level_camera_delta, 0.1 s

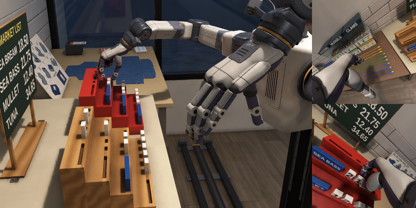R -189 454 1355, -14 99 -2, -98 -14 -12, 18, tips 15 30 125, 24 63 126, 7 63 126, -10 43 56, -22 41 52. L 111 255 519, 0 100 0, 95 0 31, 96, tips 15 12 123, 21 -106 124, 4 -106 125, -13 -107 122, -28 -104 102. Camera 620, 0 39 92, 100 1 0

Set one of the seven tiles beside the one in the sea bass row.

R510460475500500500505t500498500i500502500m499503500r500498506l501498506 L500500500
